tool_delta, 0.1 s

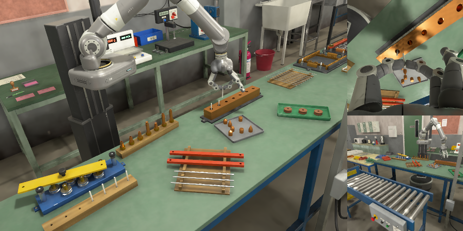R 208 655 1378, 5 100 -1, 100 -5 -1, 0, tips 0 -14 157, 30 95 176, 0 9 159, -30 99 175. Base. Camera 801, -4 50 87, 100 9 0

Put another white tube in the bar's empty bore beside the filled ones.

R521518518499500500500t500505498i500500500m500493496r500500500 B500500500
